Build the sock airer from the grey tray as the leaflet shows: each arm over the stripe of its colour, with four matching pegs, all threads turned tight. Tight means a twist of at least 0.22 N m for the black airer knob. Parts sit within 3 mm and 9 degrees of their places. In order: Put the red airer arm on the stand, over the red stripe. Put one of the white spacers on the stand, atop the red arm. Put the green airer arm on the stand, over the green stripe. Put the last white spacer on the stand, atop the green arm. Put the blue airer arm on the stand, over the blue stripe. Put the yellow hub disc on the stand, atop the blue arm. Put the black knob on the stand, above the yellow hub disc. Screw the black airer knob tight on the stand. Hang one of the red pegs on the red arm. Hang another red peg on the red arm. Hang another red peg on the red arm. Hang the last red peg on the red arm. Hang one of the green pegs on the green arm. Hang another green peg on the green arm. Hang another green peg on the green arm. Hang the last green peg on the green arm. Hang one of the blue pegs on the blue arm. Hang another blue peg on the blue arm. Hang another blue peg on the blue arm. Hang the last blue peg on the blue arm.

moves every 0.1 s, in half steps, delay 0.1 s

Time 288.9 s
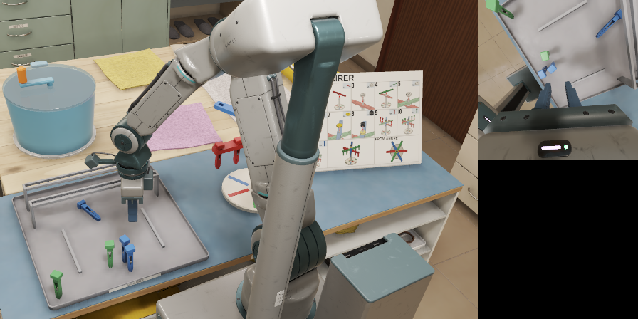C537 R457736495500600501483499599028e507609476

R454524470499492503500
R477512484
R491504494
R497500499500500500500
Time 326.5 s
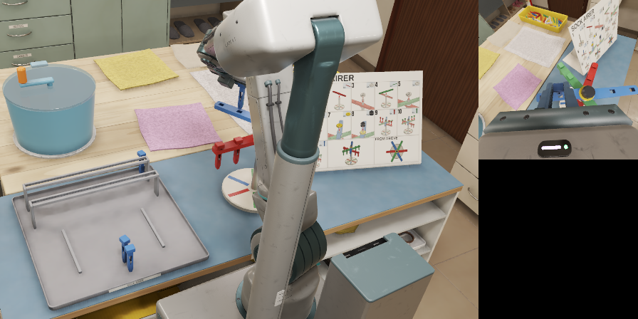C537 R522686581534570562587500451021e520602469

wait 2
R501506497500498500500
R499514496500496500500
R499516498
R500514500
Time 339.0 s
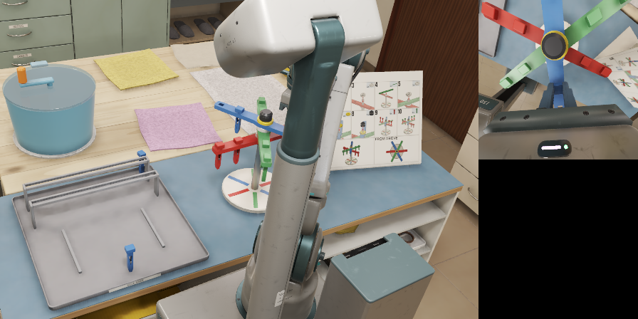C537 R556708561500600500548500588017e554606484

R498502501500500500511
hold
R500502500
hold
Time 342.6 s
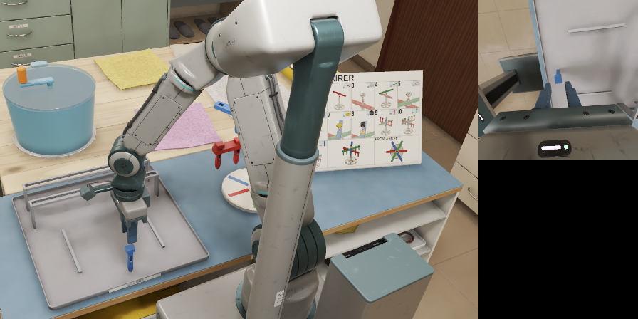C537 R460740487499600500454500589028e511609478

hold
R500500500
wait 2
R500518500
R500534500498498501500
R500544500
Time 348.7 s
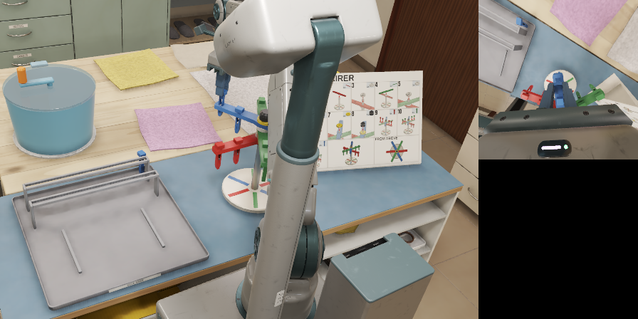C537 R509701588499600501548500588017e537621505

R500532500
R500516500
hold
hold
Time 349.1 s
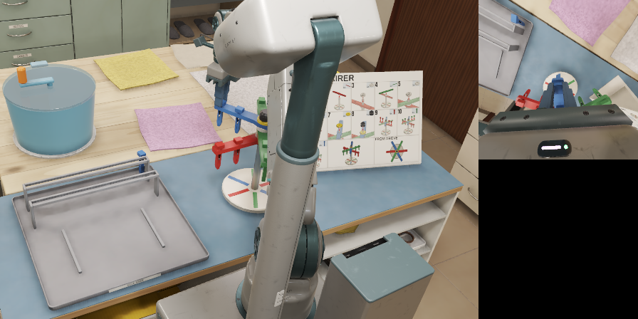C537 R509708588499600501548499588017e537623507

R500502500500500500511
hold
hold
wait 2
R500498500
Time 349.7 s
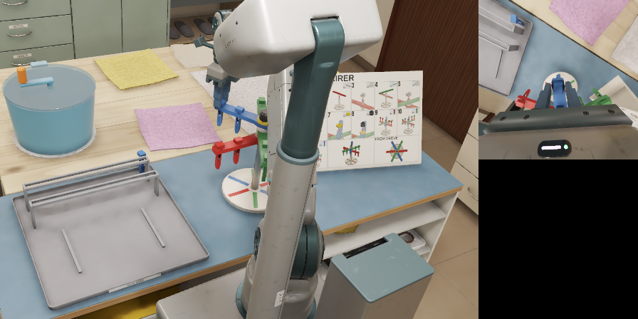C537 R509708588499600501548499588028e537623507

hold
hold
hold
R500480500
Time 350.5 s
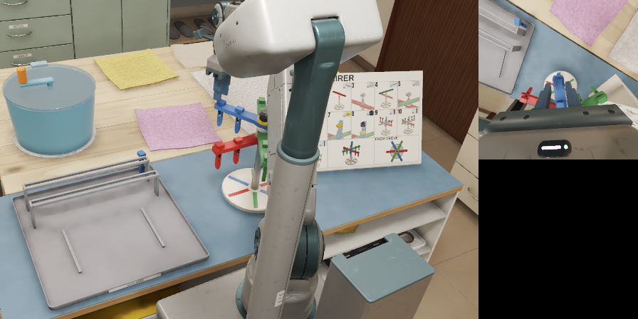C537 R508702588499600501550500587028e536622506

R439510502500510500500e474516515
R407526501499512498500
R387540500500516500500
R381560497500518500500
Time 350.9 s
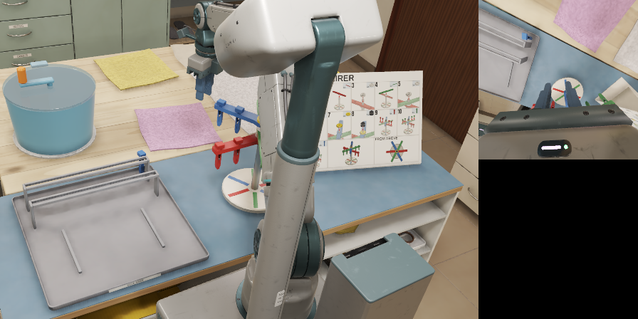C537 R491706588499600500557500582028e527627510

R382572491502518499500
R389586484500518500500
R399596480500518500500
R415598479500518500500
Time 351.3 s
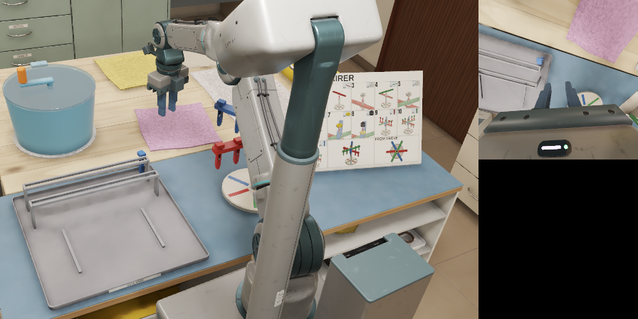C537 R470721586499600501566500575028e516635513

R428590478501516502500
R449572481501512502500
R467552486500508500500
R484528494500504500500
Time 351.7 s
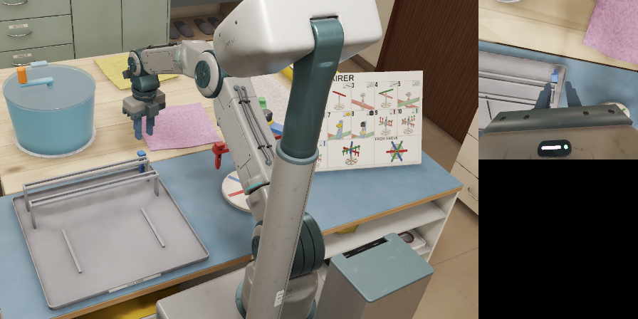C537 R456739581500600501574500568028e505646515

R493510497
hold
hold
R500500500
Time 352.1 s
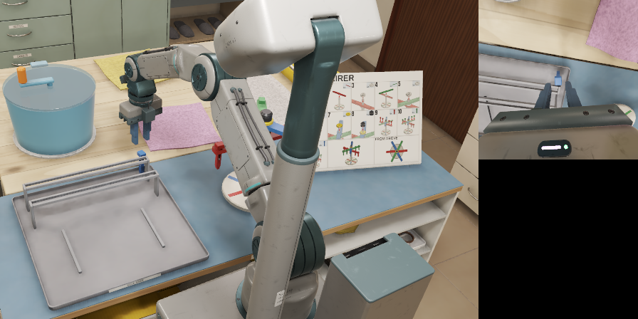C537 R455740581499600501574500567028e504646515

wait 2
R500518500500502500500
R498536501
R498548501497502499500
R498544501
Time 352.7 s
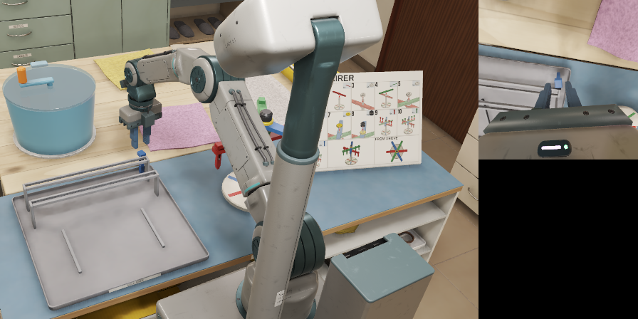C537 R455746581500600500575500567028e503650517

R500538500
R500528500
hold
R500504500
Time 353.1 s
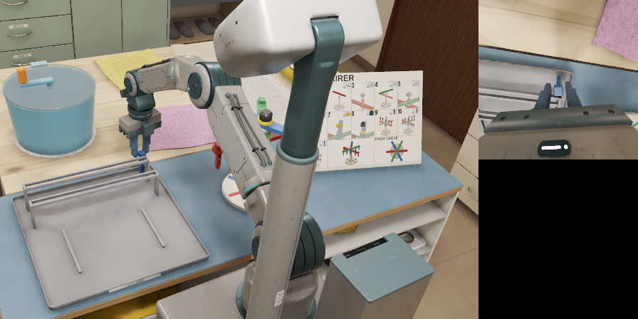C537 R455752581500600500575501566028e502653518

hold
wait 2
R501500502500502500472
hold
hold
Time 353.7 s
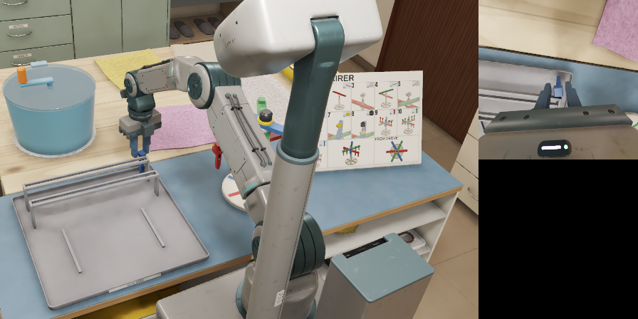C537 R455753581500600500575500566028e502653518

hold
hold
hold
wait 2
R501484497
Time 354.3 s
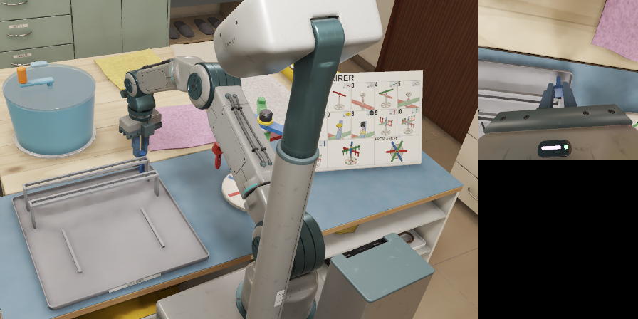C537 R455753581500600500575501566017e502653518

R500468500
R499450503
R499440506500502500500
R498420508500504500500
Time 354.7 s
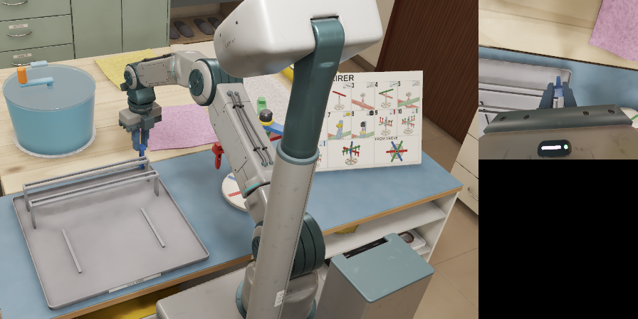C537 R455744582499600500576500565017e503649516

R500398512500506500500
R501378516500508500500
R504370517501508497500
R515372512501506497500
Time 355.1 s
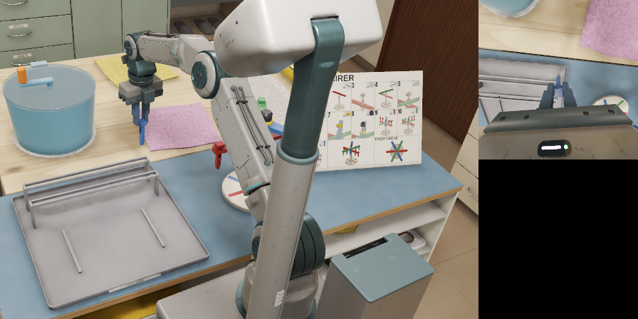C537 R455720585500600500579500562017e504643513

R534382501
R563394490500498500500
R589408480500492500500
R608424468500488500500
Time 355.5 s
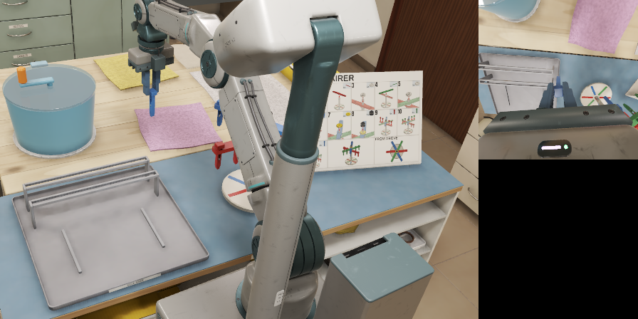C537 R466698584500600501578499562017e512630508

R619438463500486500500e585416447
R624452459500486500500
R628462459499484498500
R629470456499482498500
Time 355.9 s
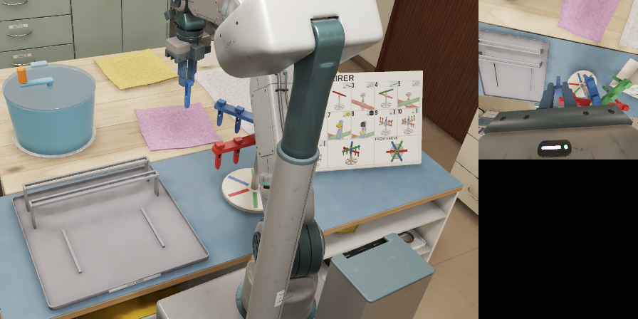C537 R492687576500600501571499570017e529614495

R630476453499482498500
R632480454500484500500
R634484456498484501500
R635488457497484499500
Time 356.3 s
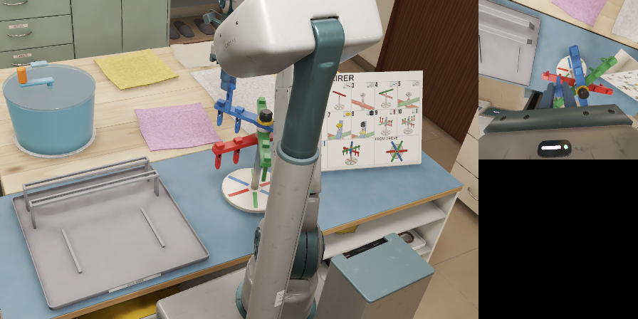C537 R519683566499600501562499578017e540604481

R634492460499484498500
R633498463499484498500
R633504466500486500500
R626514473500488500500
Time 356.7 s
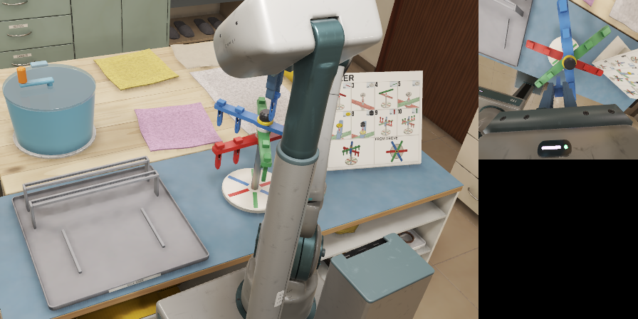C537 R547682558500600501553499585017e547601472

R616522479500490500500
R588526488
R560526497
R529516500
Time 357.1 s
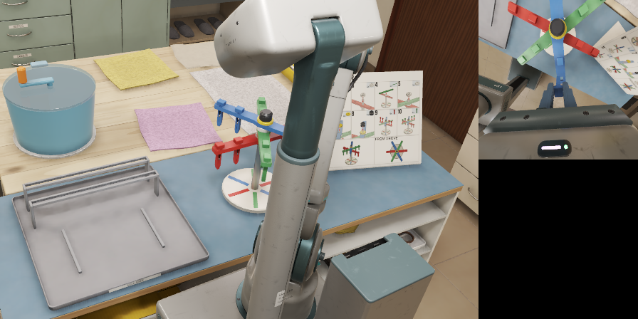C537 R565686555499600501549500587017e551601471

R512506500499498498500
hold
R500500500500500500500
hold
hold
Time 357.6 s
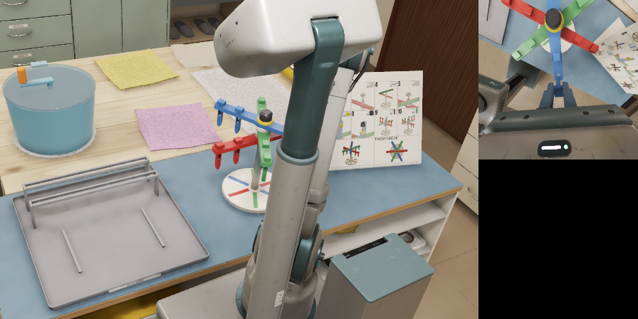C537 R568688555500600501549500587017e552601472

R500500500
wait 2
R500508500
R500516500502498499500
R500520500
R500518500
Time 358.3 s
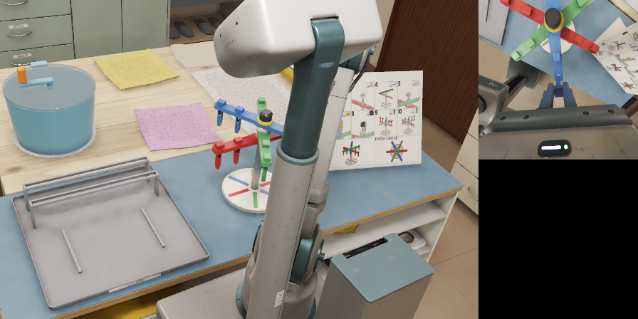C537 R568690555500600501548499588017e552601472

R500516500
R500520500
R500530500
R500544500
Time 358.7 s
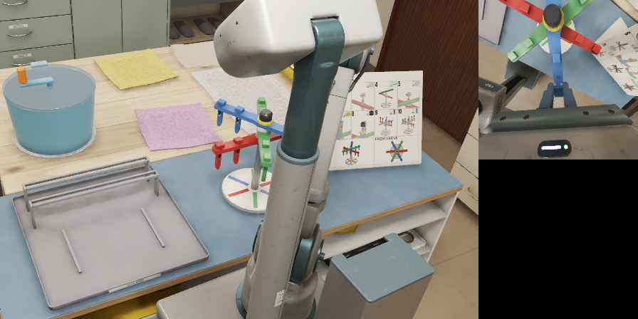C537 R567694555500600501548499588017e553602474

R501554502
R500558500
R500548500
R500534500
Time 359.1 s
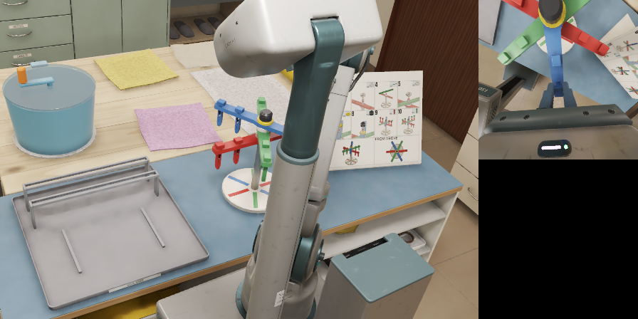C537 R567705555500600501548499588017e554604478

R500518500
hold
hold
R500500500498500501511
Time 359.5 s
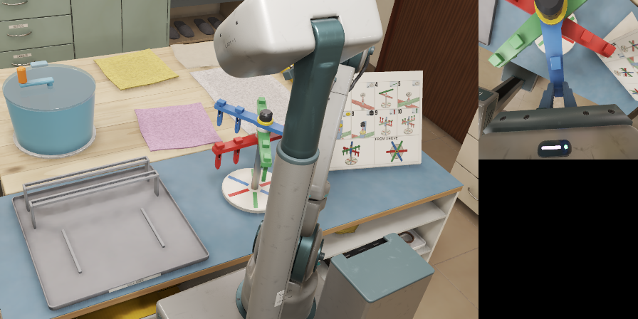C537 R568708555500600501548498588017e554604479

hold
R500500500500500500500
hold
hold
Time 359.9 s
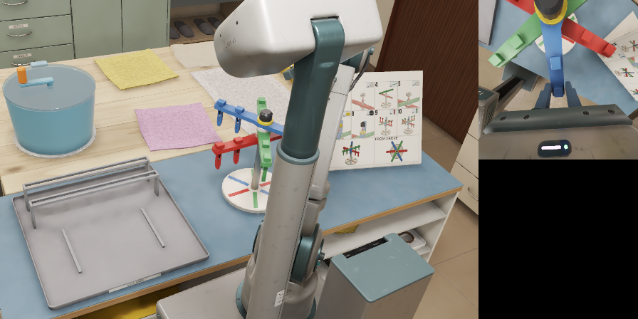C537 R568708555500600501548499588028e554604479

hold
R498482501
R497462502
R494442499
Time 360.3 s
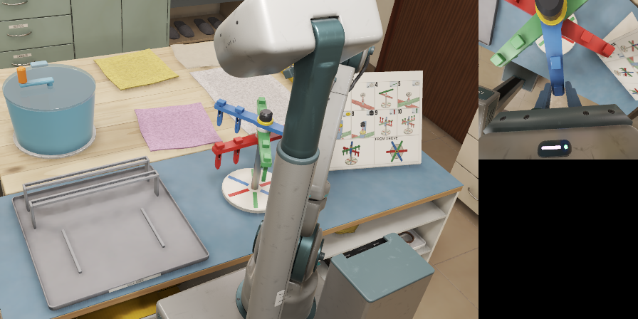C537 R567705555500600501548499588028e554604478

R490430492500500500540
R486410475500500500540
R483396459500500500540
R485396441
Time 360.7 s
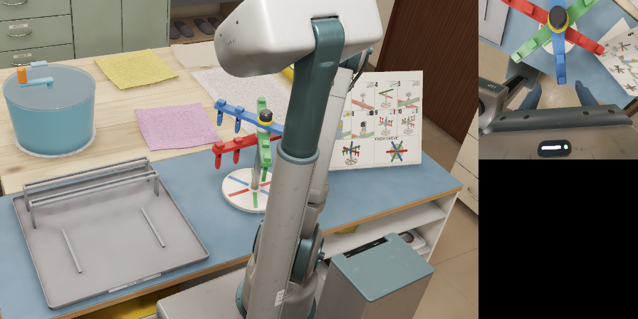C537 R565687551500600502548499588073e550599467

R491408432
R497432440
R499454455
R502478477
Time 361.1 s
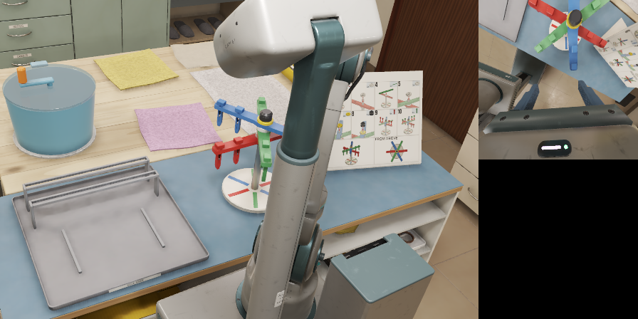C537 R563672539500600502548498588080e545596453

R502492492
hold
hold
hold
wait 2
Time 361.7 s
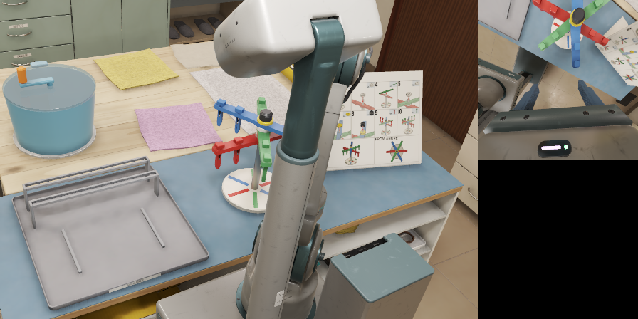C537 R564671538500600501548499588080e545596452

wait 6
R500498500
hold
hold
hold
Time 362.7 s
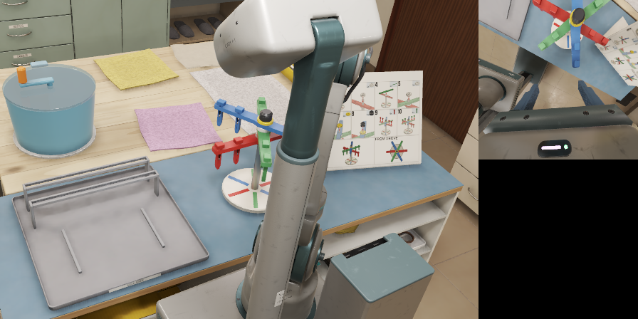C537 R564671538500600501548499588080e545596452

done
